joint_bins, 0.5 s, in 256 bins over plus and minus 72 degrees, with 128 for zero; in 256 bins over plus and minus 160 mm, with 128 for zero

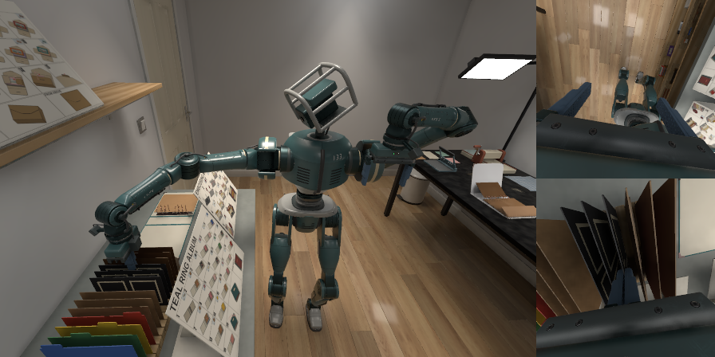R joints 103 67 -112 48 -79 87 -115, 461 -628 1015, 0 1 -100, -100 -7 0, 1. L joints 152 42 -111 111 139 -97 64, 313 163 1270, 0 0 -100, 0 -100 0, 110. Torso joints 441. Base. Camera 980 -188 1649, -87 -2 -50, -3 100 2

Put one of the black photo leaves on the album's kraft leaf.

132 128 129 128 126 132 128 1 128 128 128 128 128 128 128 255 128 128 128 128
